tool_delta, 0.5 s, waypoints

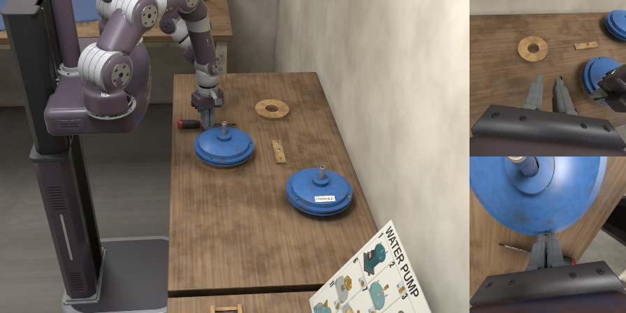R -68 1018 1492, -1 100 -1, -83 -1 -56, 8. L -42 910 1659, 70 69 -19, -27 1 -96, 22. Base. Camera 1080, 1 61 79, 100 -2 0

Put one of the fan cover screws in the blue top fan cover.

R500500505500500504492 B500500500
